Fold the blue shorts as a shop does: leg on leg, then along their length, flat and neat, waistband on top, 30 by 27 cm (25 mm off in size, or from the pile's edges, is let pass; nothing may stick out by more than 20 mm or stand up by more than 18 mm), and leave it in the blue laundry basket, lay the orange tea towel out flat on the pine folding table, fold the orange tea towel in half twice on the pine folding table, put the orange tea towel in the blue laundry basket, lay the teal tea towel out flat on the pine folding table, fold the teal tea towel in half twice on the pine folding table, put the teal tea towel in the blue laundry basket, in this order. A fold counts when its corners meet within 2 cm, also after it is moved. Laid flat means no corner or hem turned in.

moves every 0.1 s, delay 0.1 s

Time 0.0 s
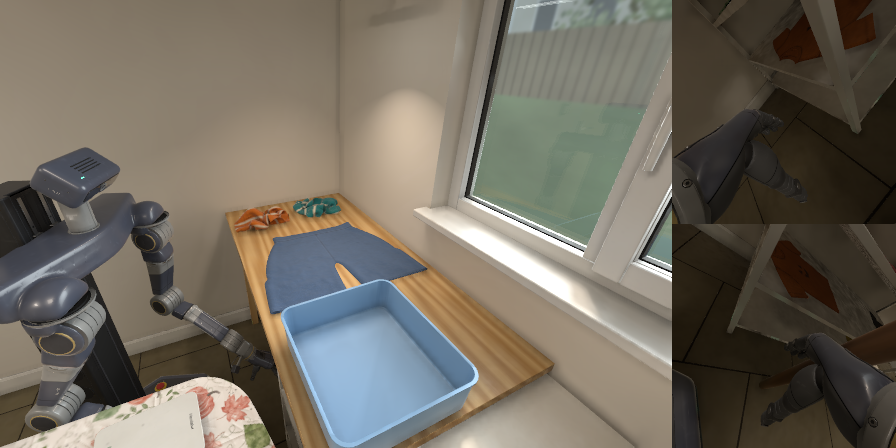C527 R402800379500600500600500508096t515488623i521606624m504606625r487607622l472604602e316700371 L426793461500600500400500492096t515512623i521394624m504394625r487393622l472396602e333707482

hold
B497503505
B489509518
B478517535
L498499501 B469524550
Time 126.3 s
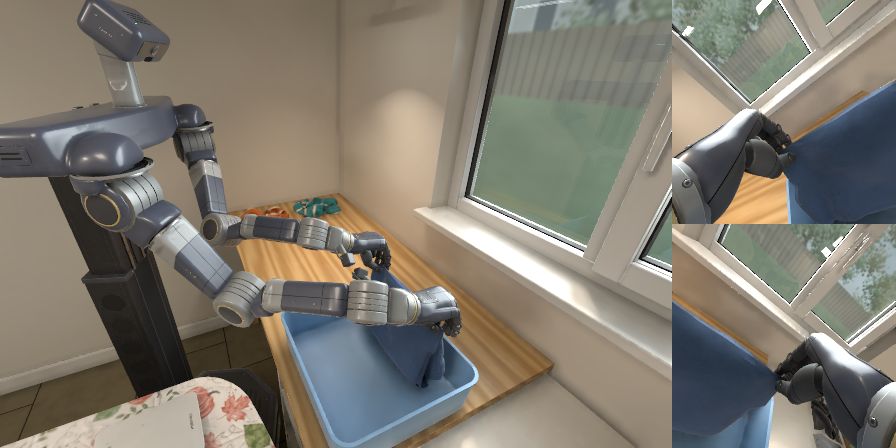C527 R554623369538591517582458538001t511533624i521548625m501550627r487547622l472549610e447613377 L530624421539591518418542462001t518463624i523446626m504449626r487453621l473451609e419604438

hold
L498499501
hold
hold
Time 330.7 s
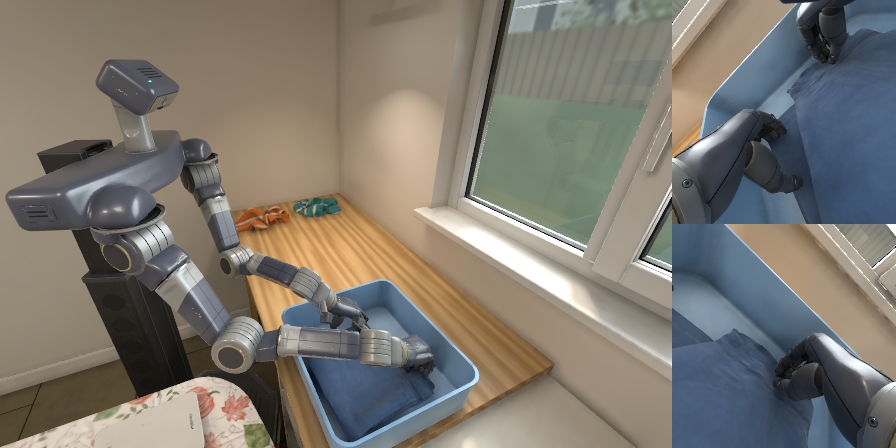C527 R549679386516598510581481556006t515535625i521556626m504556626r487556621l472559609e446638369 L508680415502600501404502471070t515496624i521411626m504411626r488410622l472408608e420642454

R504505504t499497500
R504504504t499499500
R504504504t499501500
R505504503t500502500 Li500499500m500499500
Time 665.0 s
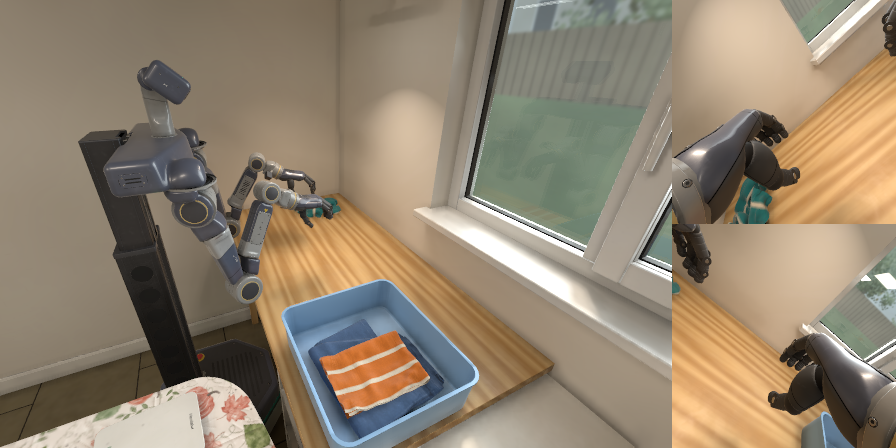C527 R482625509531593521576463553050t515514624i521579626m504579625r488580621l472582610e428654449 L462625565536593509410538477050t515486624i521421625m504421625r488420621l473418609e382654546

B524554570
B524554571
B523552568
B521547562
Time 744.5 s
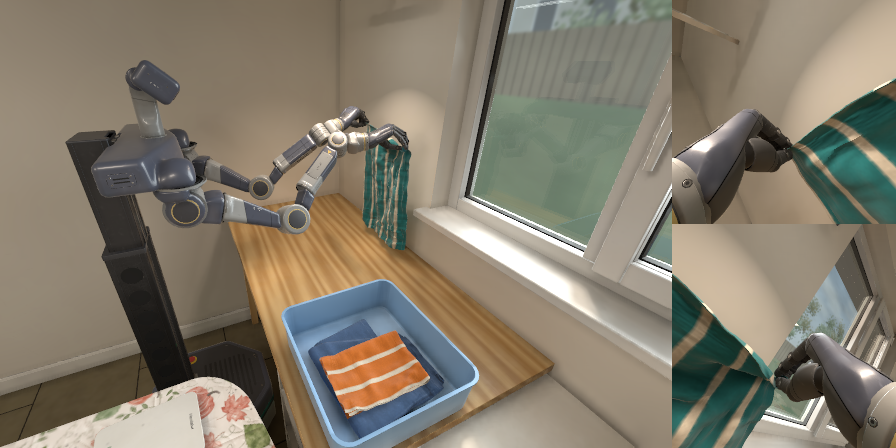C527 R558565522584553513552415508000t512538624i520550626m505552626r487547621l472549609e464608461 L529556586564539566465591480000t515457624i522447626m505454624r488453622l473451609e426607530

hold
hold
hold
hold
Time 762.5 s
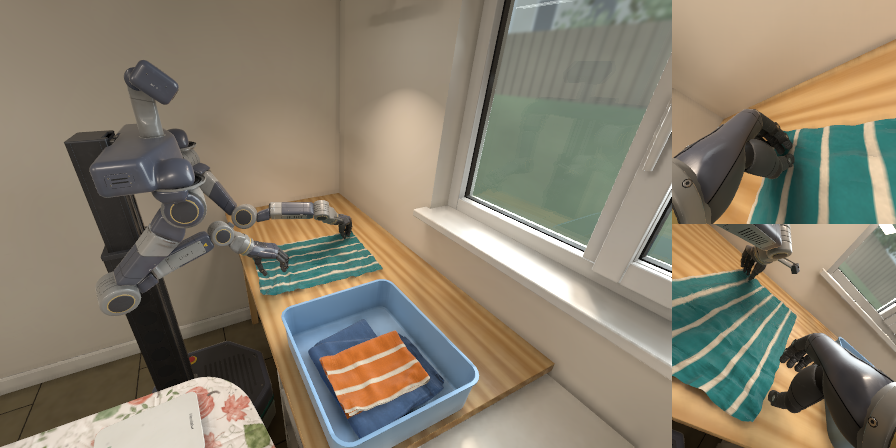C527 R444660469516598507590483541047t515516625i521577625m504577625r488578622l472579609e353637410 L511678561513598517441521422006t515464624i521443625m504443625r488442621l472440609e410633520

L505504512
L505502512
L505501512
L505500511
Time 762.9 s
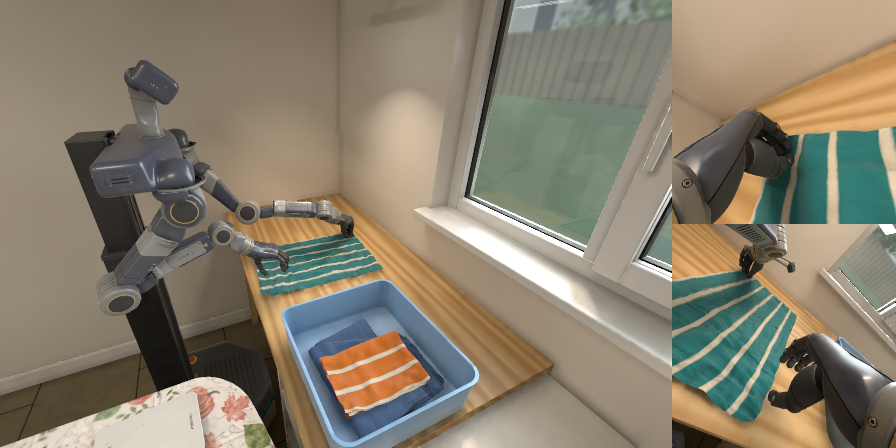C527 R444660469516598507590483541047t515516625i521577625m504577625r488578622l472579609e353637410 L514680566513598517441521422006t515464624i521443625m504443625r488442621l472440609e413630524

L505500512
L505499512
L505499513
L504499512
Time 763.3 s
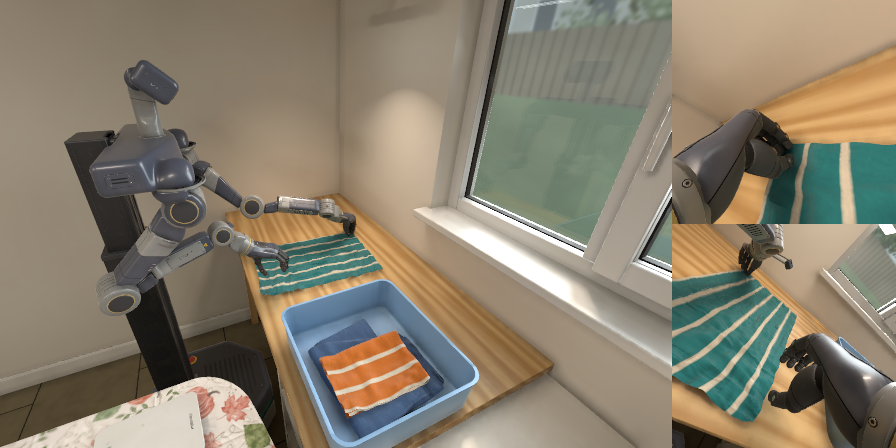C527 R444660469516598507590483541047t515516625i521577625m504577625r488578622l472579609e353637409 L517680571513598517441521422006t515464624i521443625m504443625r488442621l472440609e417625528

L501500508
hold
hold
L499498499
hold
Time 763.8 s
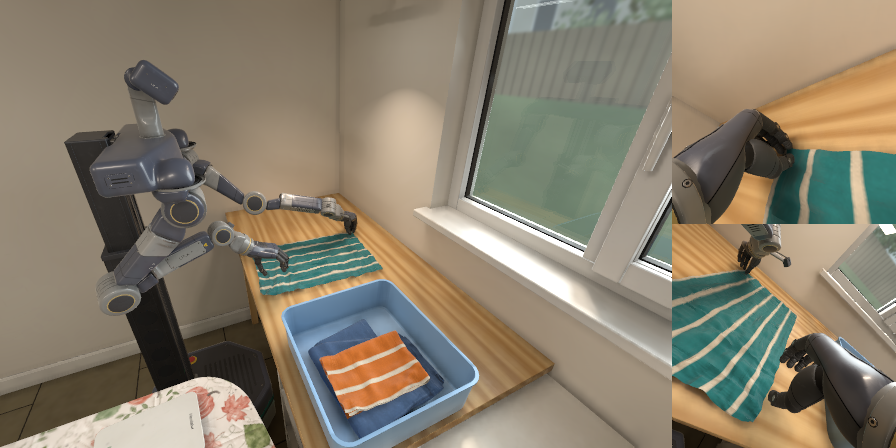C527 R444660469516598507590483541047t515516625i521577625m504577625r488578622l472579609e353637409 L517680574513598517441521422006t515464624i521443625m504443625r488442621l472440609e418624530

hold
hold
L499498500
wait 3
L499502500
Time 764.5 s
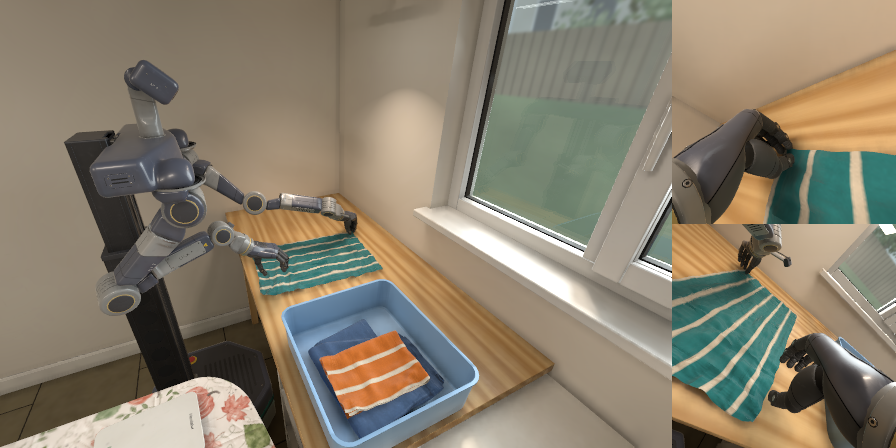C527 R444660469516598507590483541047t515516625i521577625m504577625r488578622l472579609e353637409 L517680573513598517441521422006t515464624i521443625m504443625r488442621l472440609e418624530

L500506500
L499507501
L498507501
L498508501
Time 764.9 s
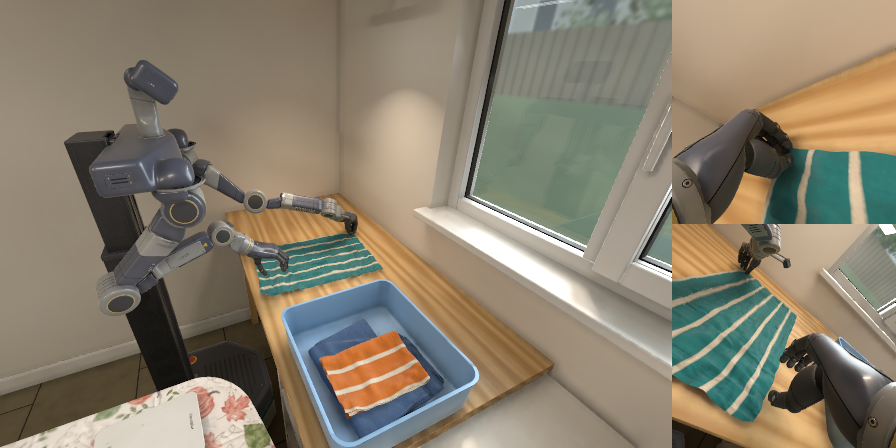C527 R444660469516598507589483541047t515516625i521577625m504577625r488578622l472579609e353637410 L518681573513598517441521422005t515463624i521443625m504443625r488442621l472440609e419622531

L498508501
L497508501t501502501
hold
Lt502503502
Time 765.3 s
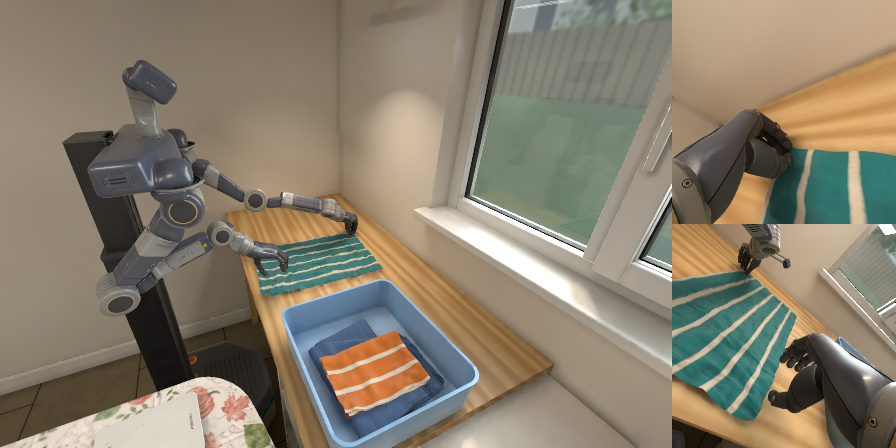C527 R444660469516598507590483541047t515516625i521577625m504577625r488578622l472579609e353637410 L518681573513598517441521422005t514462624i521443625m504443625r488442621l472440609e419621532

hold
Lt502504502
hold
Lt503505501
hold
Lt503505501
hold
Lt503505501
hold
L497508500
L499496500t503515501i500492500m500492500r500491500l500492500
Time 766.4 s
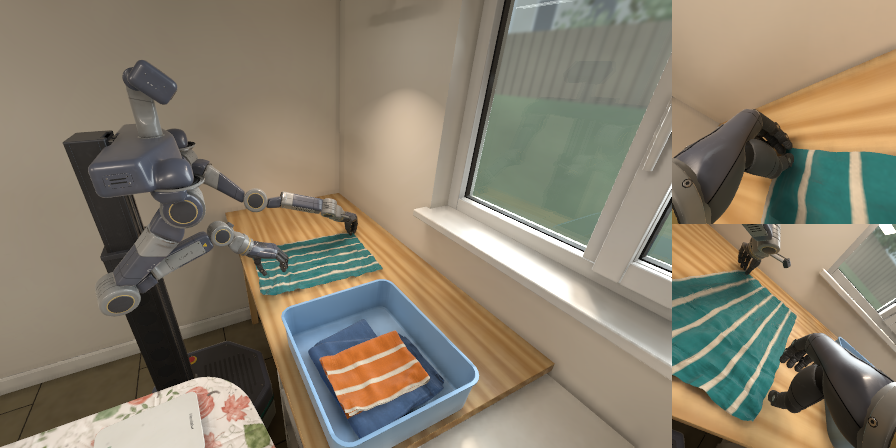C527 R444660469516598507589483541047t515516625i521577625m504577625r488578622l472579609e353637410 L518681574513598517441521422005t515463624i521443625m504443625r488442621l472440609e419621532

L497489499t503526500i500486500m501489499r500483500l500488500
L492483497500502500500t501525499i500485500m500484500l500487501
L484478494500505500500t498510499i500488500m500487500r500489500l500488500
L475476492500506500500t497499500i500493500
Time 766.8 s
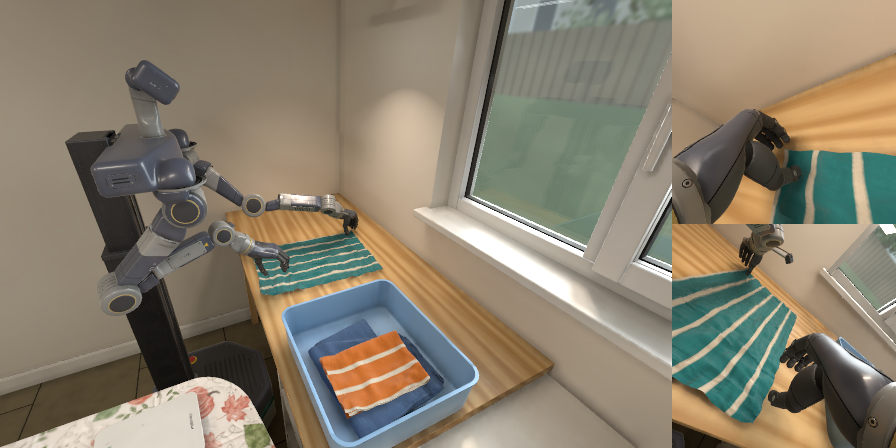C527 R444660469516599507590483541047t515516625i521577625m504577625r488578622l472579609e353637410 L515675572513598516438520424046t517488624i521427625m504427625r488426621l472426610e414628526

L467478491500507500500
L461482490500508500500t499496500
R500500500 L457487488500509500500t500498500
L454491487499509501500
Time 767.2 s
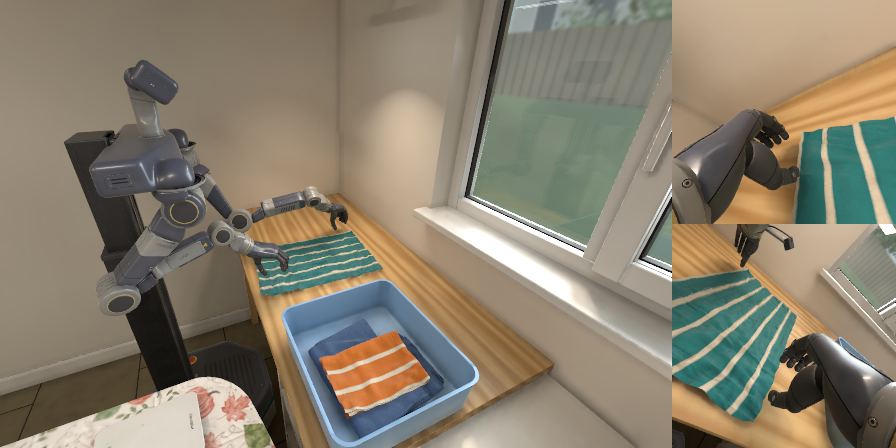C527 R444660469516598507590483541047t515516625i521577625m504577625r488578622l472579609e353637410 L501668568515598514431521431045t515483624i521424625m504424625r488424621l472422609e404639520

L454494488499509502500
L454497489498509503500
L454498489498509503500
L455498489498509503500
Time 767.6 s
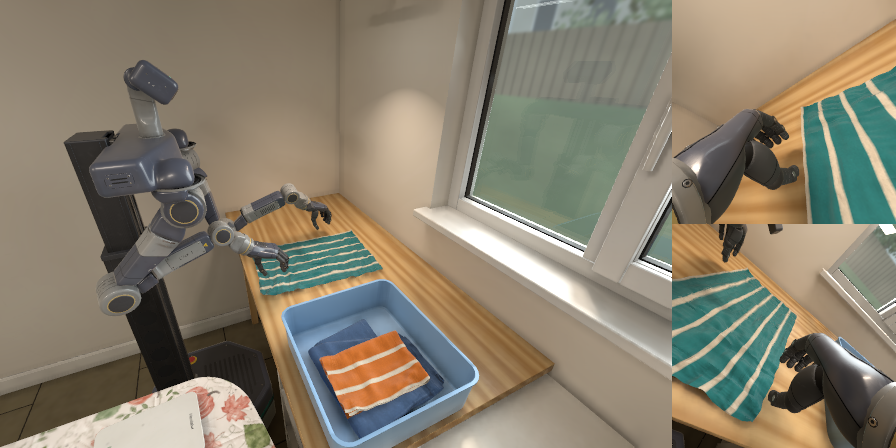C527 R444660469516598507590483541047t515516625i521577625m504577625r488578622l472579609e353637410 L481665563514598511421518441044t515483624i521424625m504424625r488424621l472422609e387650519

L456499489498508503500
L458499490498508503500
L460500491498507502500
L464500491498506502500
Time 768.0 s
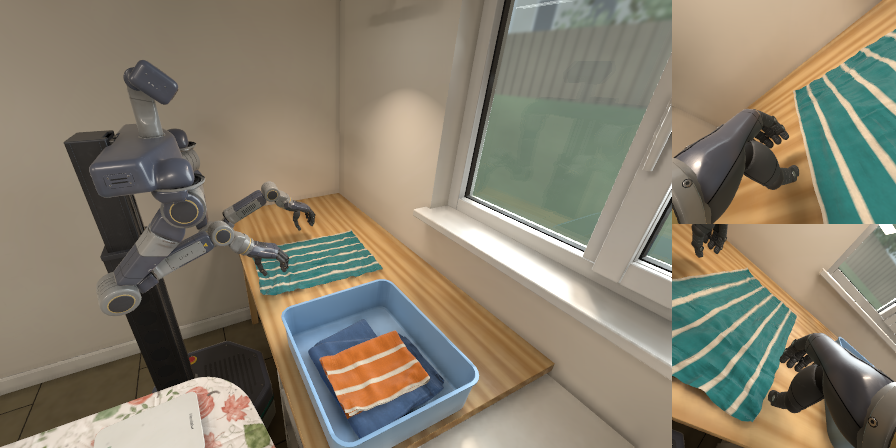C527 R444660469516598507590483541047t515516625i521577625m504577625r488578622l472579609e353637410 L460665558512599507413514453044t515483624i521424625m504424625r488424621l472422609e366656523

L468500493498505502500
L475500494499504502500
L486500497499502501500
hold
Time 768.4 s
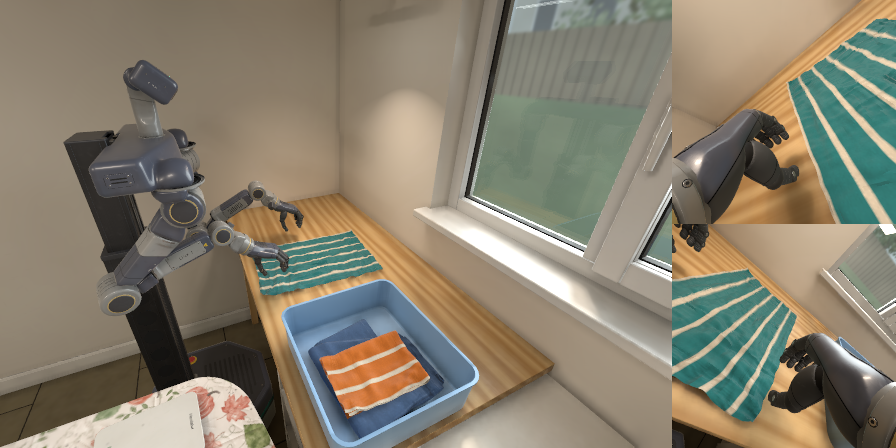C527 R444660469516598507590483541047t515516625i521577625m504577625r488578622l472579609e353637410 L449665556510599505410511458044t515483624i521424625m504423625r488424621l472422609e357657525

hold
hold
hold
hold
L499501501
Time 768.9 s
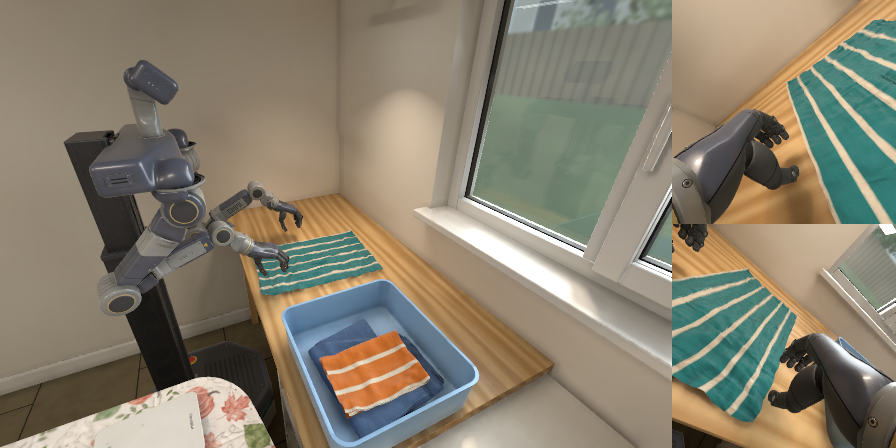C527 R444660469516598507590483541047t515516625i521577625m504577625r488578622l472579609e353637410 L449665556510599504410511458044t515483624i521424625m504423625r488424621l472422609e357657525

hold
hold
hold
L509499500500499500500t500495500i500505500m500505500r500504500l500505500
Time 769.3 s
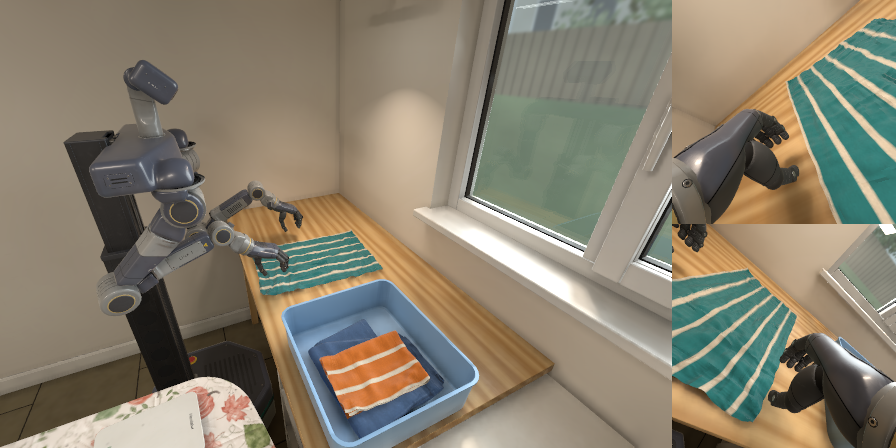C527 R444660469516598507590483541047t515516625i521577625m504577625r488578622l472579609e353637410 L449665557510599504410511458044t515483624i521424625m504423625r488424621l472422609e357657525

L518500501500498500500
L523500501500496500500i500505500m500505500r500504500l500505500
L526500501500496500500t500496500i500505500m500505500r500504500l500505500
L529500501500496500500t500496500i500505500m500505500r500504500l501505500e530494490
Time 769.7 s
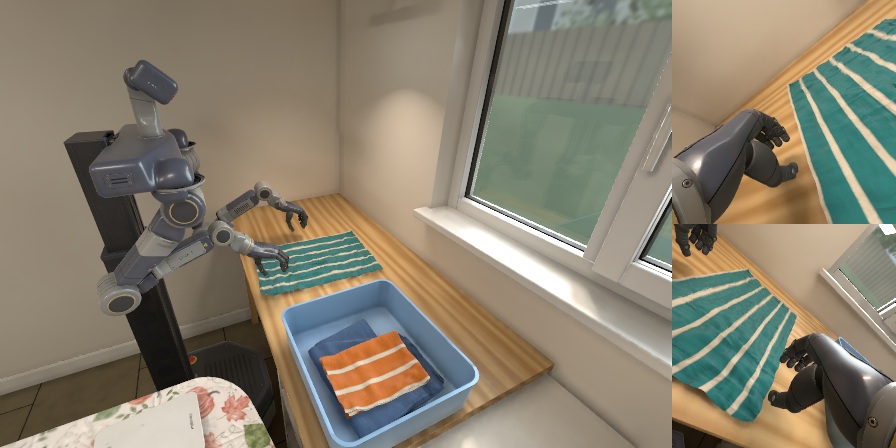C527 R444660469516598507590483541047t515516625i521577625m504577625r488578622l472579609e353637410 L459666557509599504412510454033t515478624i521430625m504429625r488428621l472428609e367656523

L531501502501495500500i500505500m500505500r500504500l501505500
L533502502501494500500t500496500i500505500m500505500r500504500l500505500
L534502503500494499500t500496500i500505500m500505500r500504500l500505500
L535503503500494499500t500496500i500505500m500505500r500504500l500505500
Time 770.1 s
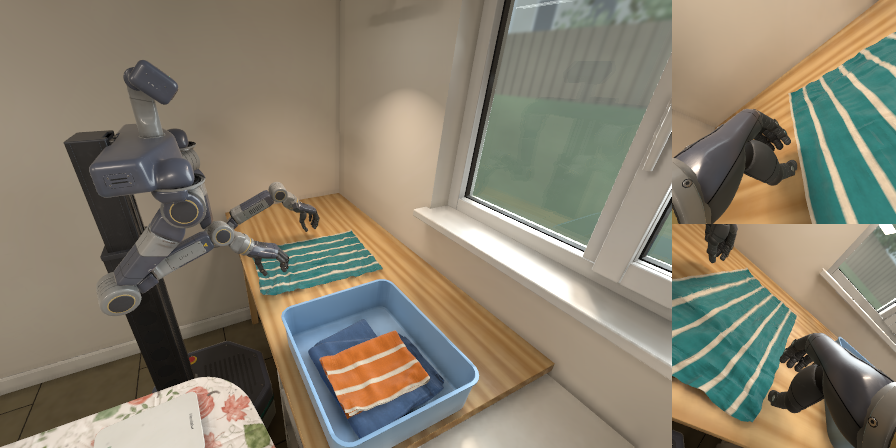C527 R444660469516598507590483541047t515516625i521577625m504577625r488578622l472579609e353637410 L474667558508600505416510446022t515473624i521436625m504436625r488434621l472434609e381652519

L535504503500494499500t500496500i500505500m500505500r500504500l500506500
L535504503500494499500t500496500i500505500m500505500r500504500l500505500
L534504503501494500500t500496500i500506500m500505500r500504500l500506500
L534505503501494500500t499495500i500506500m500505500r500504500l500506500
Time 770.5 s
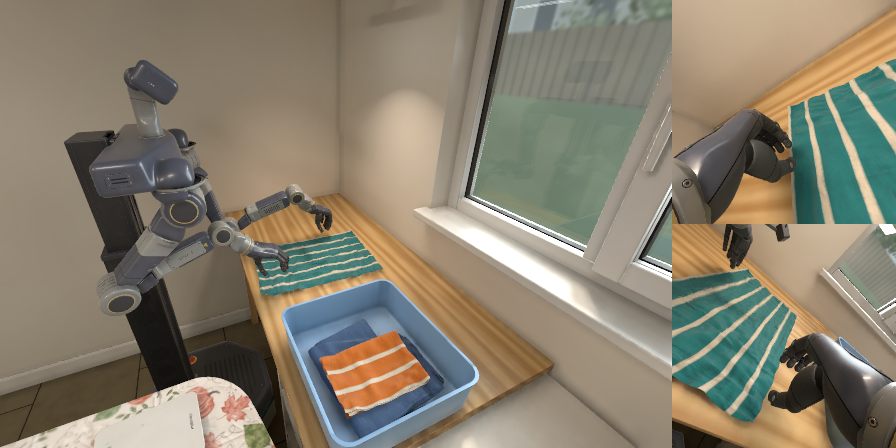C527 R444660469516598507590483541047t515516625i521577625m504577625r488578622l472579609e353637410 L490669559508600506421510439011t516468624i521442626m504442625r488438621l472441609e394645518

L534506504500494499500t499495500i500506500m500505500r500504500l500506500
L532509506499495500500t500495500i500505500m500505500r500504500
L530512509499496501500t500495500m500505500r500504500
L528514512499496500500t500495500m500503500r500504500
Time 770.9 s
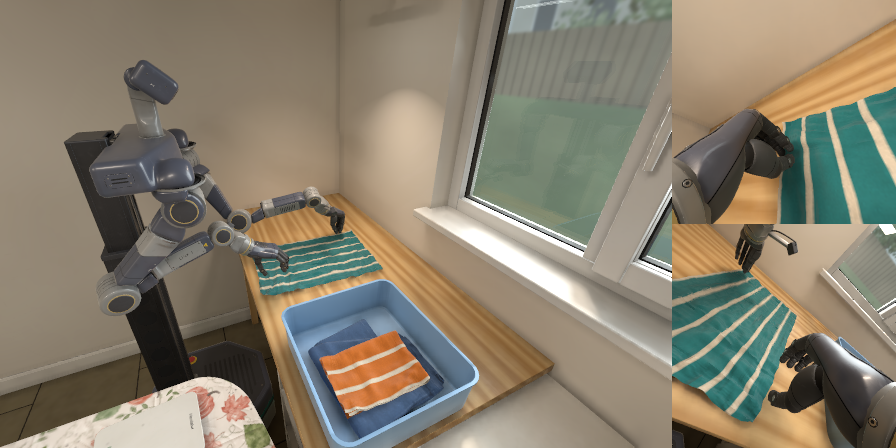C527 R444660469516598507590483541047t515516625i521577625m504577625r488578622l472579609e353637410 L505673561506600506426508433000t515463624i521448626m504448626r488443621l472447609e407636520

L525515514499496500500t500495500r500504500
L520512515t500497499i500502499m500501499r500505500
L516508515500499500500t501489496i499507497m500503498
L512506516500499500500t502481492i499511495m501505497r500502500
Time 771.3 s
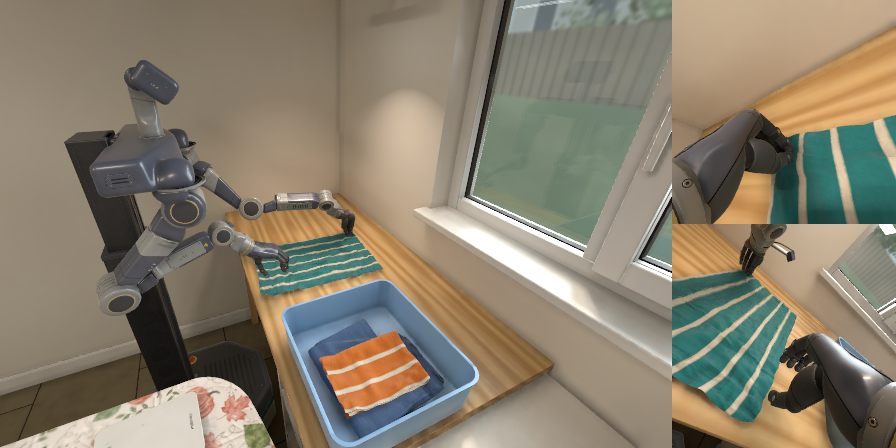C527 R444660469516598507590483541047t515516625i521577625m504577625r488578622l472579609e353637410 L515679568505600505429507430000t515459624i521449626m504450625r488449621l472447609e417625528

L508504517t502486495i499508497m501503499
L503502511t501496499i500504499m500501500
L500500503t501499500i499503499m500500501
Lt502489496i499511496m500504499r500504500l500504500
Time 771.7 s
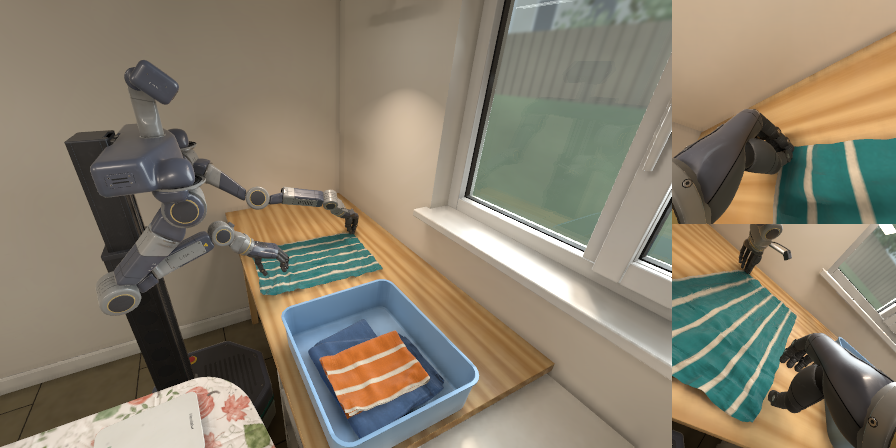C527 R444660469516598507590483541047t515516625i521577625m504577625r488578622l472579609e353637410 L518680572505600505429507430000t515458624i522449626m504451625r488449621l472447609e420620533

Lt503477490i498516493m501507497
Lt504473486i498519492m501508496
hold
L498499500
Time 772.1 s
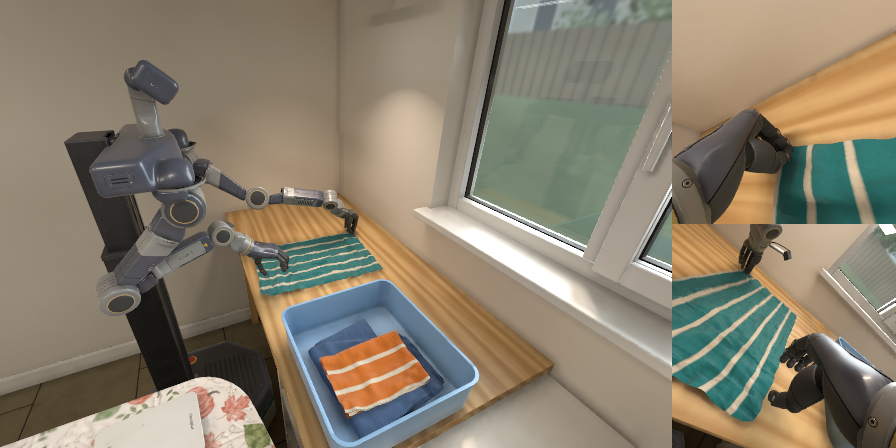C527 R444660469516598507590483541047t515516625i521577625m504577625r488578622l472579609e353637410 L518680572505600505429507430000t514456623i520450625m505452625r488453621l472451609e420620533

Li499518492
hold
hold
L499502500
L499507500
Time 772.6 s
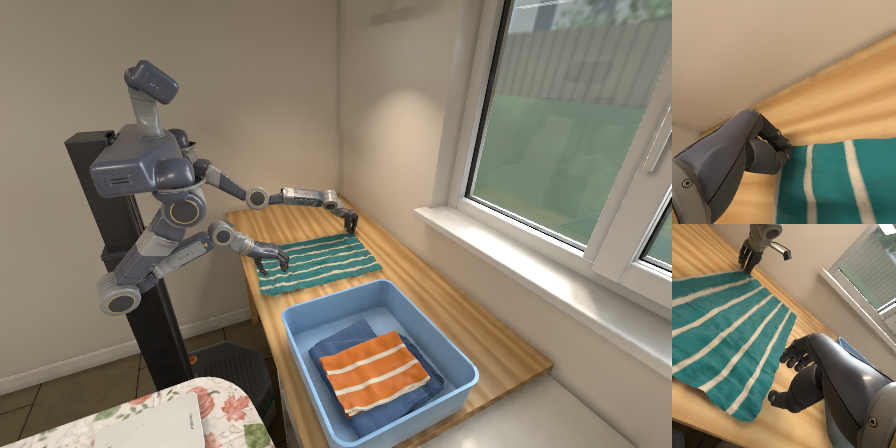C527 R444660469516598507590483541047t515516625i521577625m504577625r488578622l472579609e353637410 L517680572505600505429507430000t514456623i521451625m505452625r488453621l472451609e420620533

L499509501
L499508501
L497509500
hold
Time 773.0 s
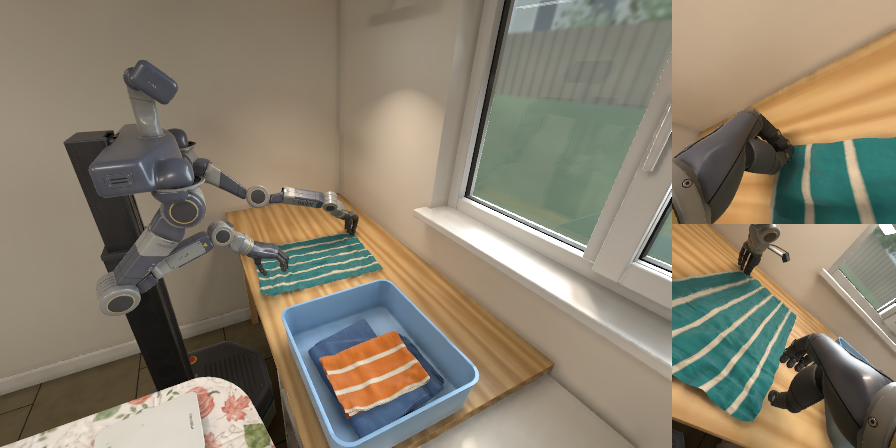C527 R444660469516598507589482541047t515516625i521577625m504577625r488578622l472579609e353637410 L518682572506600506429508430000t514456623i521451625m505453624r488453621l472451609e421618535

hold
hold
L497508499
hold
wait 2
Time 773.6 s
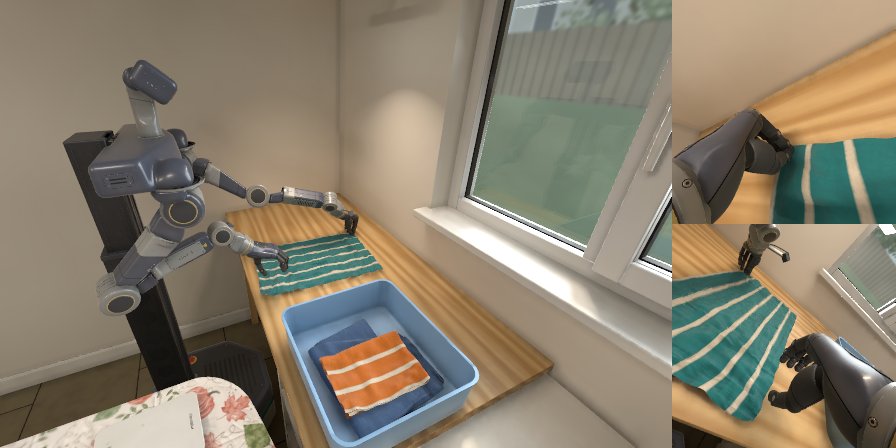C527 R444660469516598507589483541047t515516625i521577625m504577625r488578622l472579609e353637410 L518682572506600506429508430000t514456623i521451625m505453624r488453621l472451609e421618535

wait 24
L498493500t504479490i498512495m499504497r500497501l499498500
L495485499t502498498i500498499m499493500r499489501l498490501
L490477497501502499500t501518501i501480501m499477501r499478502l499478501
L482474494501503498500t502524502i501477500m500475502r499471501l500476500
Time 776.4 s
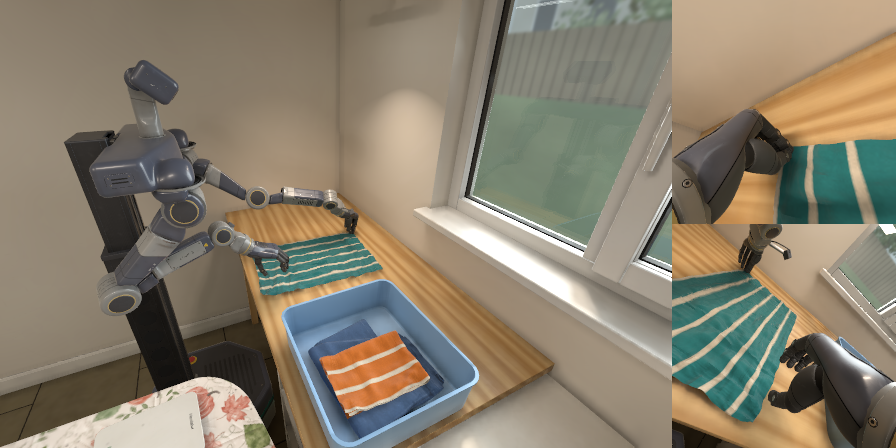C527 R445660469516599507590483541047t515516625i521577625m504577625r488578622l472579609e353637410 L517679572505600505429507430000t514456623i520449626m504451624r487450622l471448610e419621533

L473473492502504497500t501525502i500481500m500484500r501480500
L465475491502505498500i500488500m500490500r501490498l501492499
L459481491502505498500i500495500l501495499
L455487490502505498500m500496500r500500499
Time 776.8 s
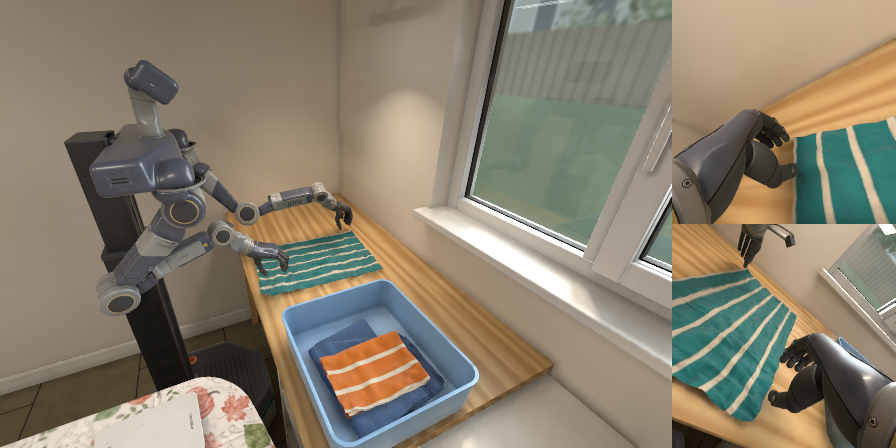C527 R444660469516598507590483541047t515516625i521577625m504577625r488578622l472579609e353637410 L506668569509599507425511435039t515481624i521427626m504428625r487423623l471424610e409634523

L453492489501506499500l501498500
L454495488500507501500
L454497489499507501500
L454498489499507501500
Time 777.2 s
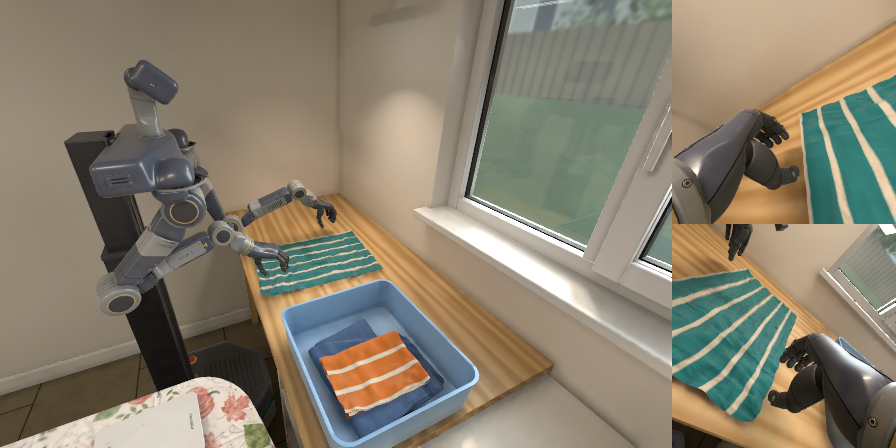C527 R444660469516598507590483541047t515516625i521577625m504577625r488578622l472579609e353637410 L487664565511599508420514442044t515483624i521424626m504424625r487423622l472421609e392647520

L455499489499507502500
L456500489499507502500
L458500490499506501500
L460500490499505501500
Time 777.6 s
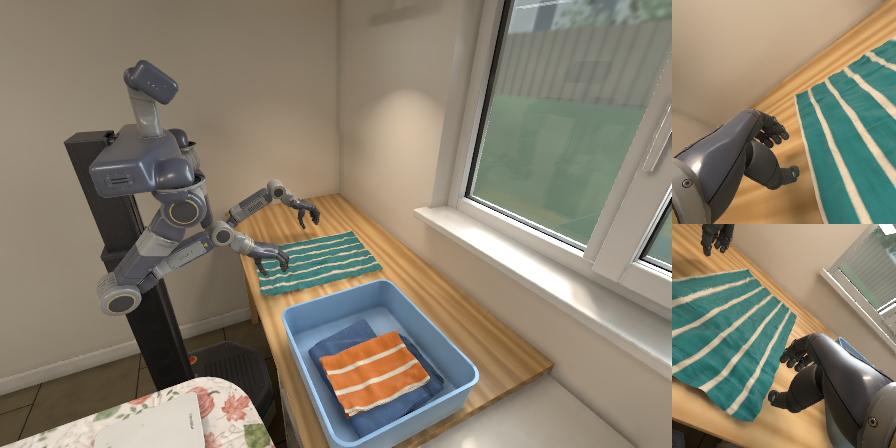C527 R444660469516598507590483541047t515516625i521577625m504577625r488578622l472579609e353637410 L464664560510599506413512452045t515483624i521424626m504424625r487423622l472421609e371655522

L465500491499504501500
L470500492499504501500
L480500495499503501500
hold
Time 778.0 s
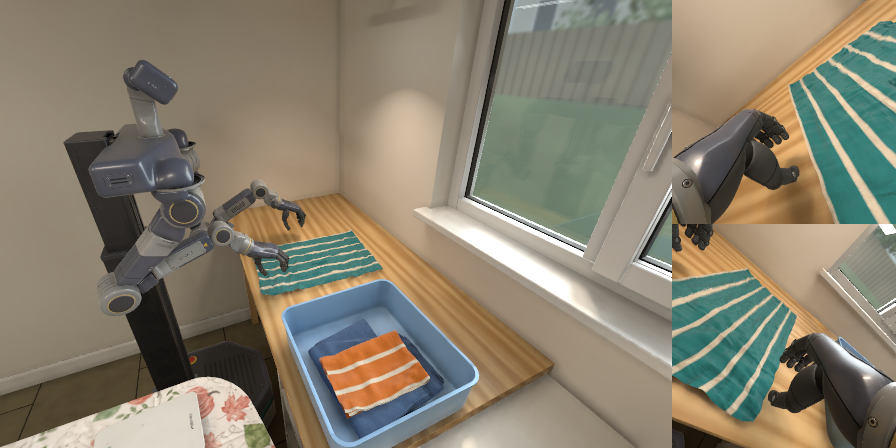C527 R444660469516598507590483541047t515516625i521577625m504577625r488578622l472579609e353637410 L450664556510599505410511458045t515483624i521424626m504424625r487423622l472421609e358657525

hold
hold
hold
hold
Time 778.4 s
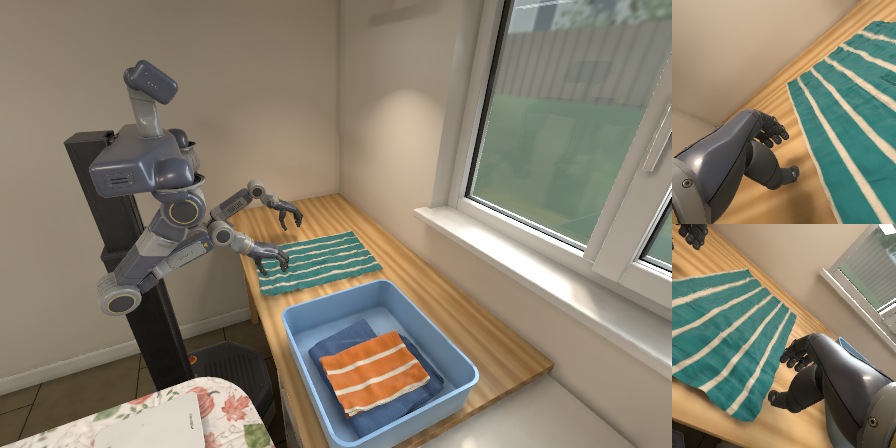C527 R444660469516598507590483541047t515516625i521577625m504577625r488578622l472579609e353637410 L449664556509599504410510458045t515483624i521424626m504424625r487423622l472421609e358657525

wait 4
R500499501 B499500500
R501499502 B497499500
R503500503 B495498500
R504500504 L499499499 B494498500
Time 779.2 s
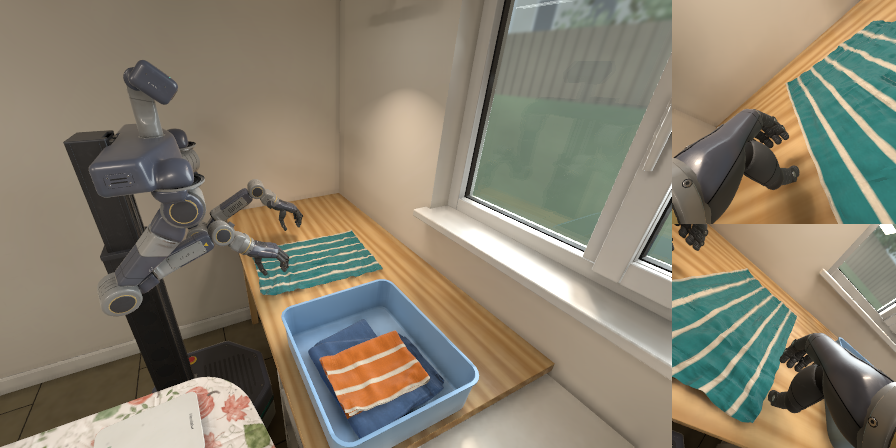C527 R444660469516598507590483541047t515516625i521577625m504577625r488578622l472579609e354639410 L449664556509599504410510458045t515483624i521424626m504424625r487423622l472421609e357657524

R505500505 B492497500
R506500506 B491497500
R507500507 B489497500
R508499509 B488496499
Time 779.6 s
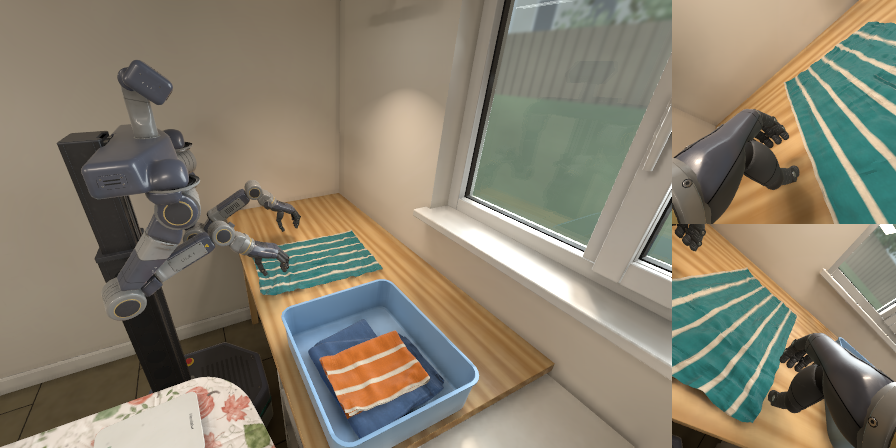C527 R444660469516598507590483541047t515516625i521577625m504577625r488578622l472579609e356643410 L446664553509599504410510458045t515483624i521424626m504424625r487423622l472421609e354657521

R508499510 B487495499
R509500509 B487495500
R510500509 B486496500
R511499511 B485495500
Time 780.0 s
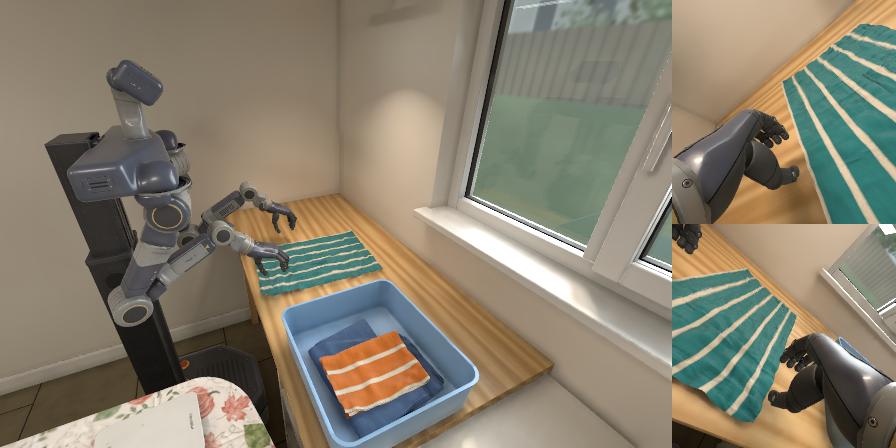C527 R444660469516598507590483541047t515516625i521577625m504577625r488578622l472579609e359649410 L442664549509599504410510458045t515483624i521424626m504424625r487423622l472421609e350657517

R510499511 B485495500
R510499511 B485495500
R510500511 B485495499
R510500510 B485495499
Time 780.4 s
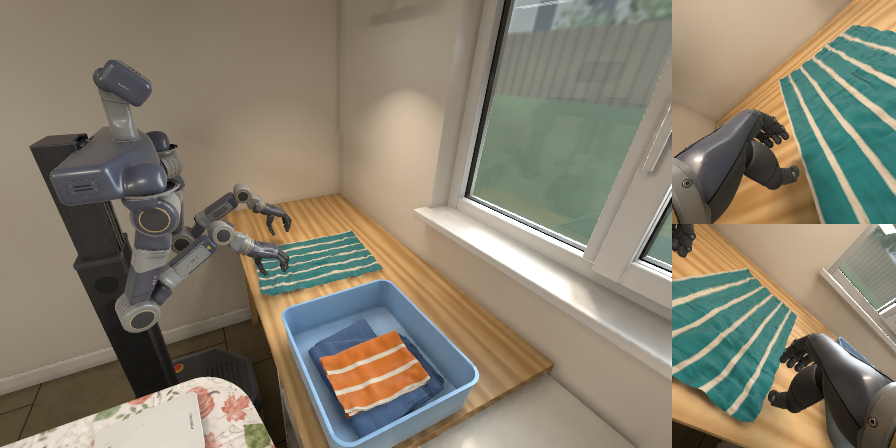C527 R444660469516598507590483541047t515516625i521577625m504577625r488578622l472579609e363653409 L436664544509599504410510458045t515483624i521424626m504424625r487423622l472421609e345657512

R510499510 B486495500
R510499510 B487496500
R509500509 B488496500
R508500508 B488496500
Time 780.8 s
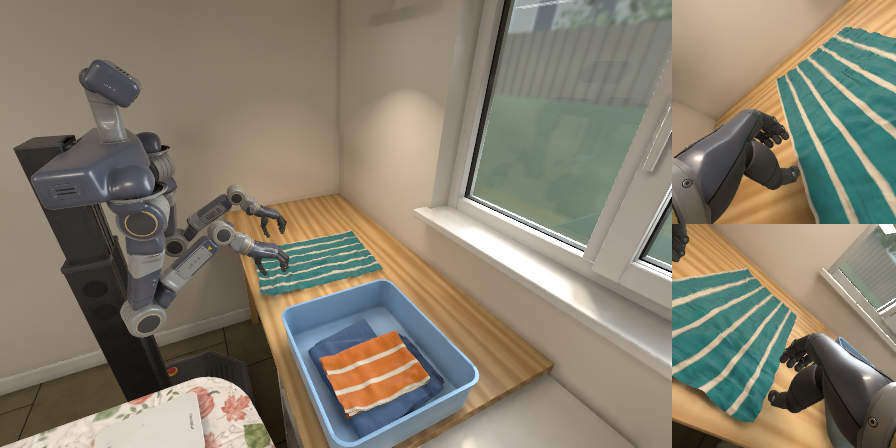C527 R444660469516599507590483541047t515516625i521577625m504577625r488578622l472579609e367656408 L432664539509599504410510459045t515483624i521424626m504424625r487423622l472421609e340657508

R506499507 B489496500
R505499506 B491497500
R505499505 B493498500
R504500505 B494498500
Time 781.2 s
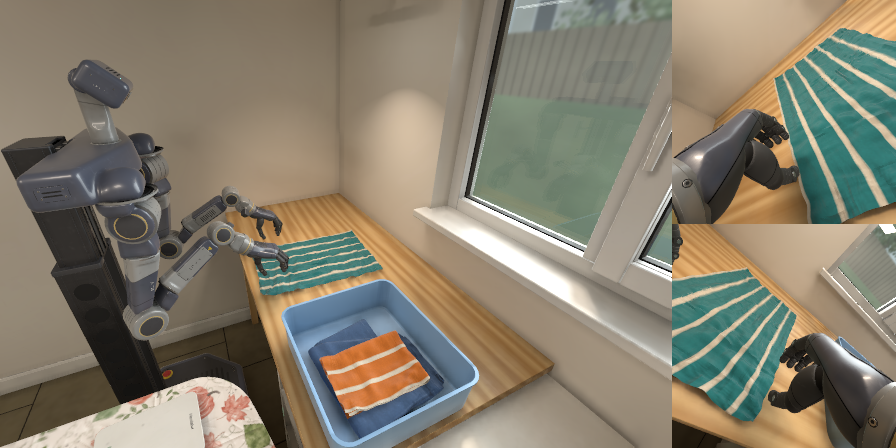C527 R444660469516598507590483541047t515516625i521577625m504577625r488578622l472579609e368657407 L428663536509599504410510459045t515483624i521424626m504424625r487423622l472421609e337657505

R503500503 B495498500
R501499501
hold
hold
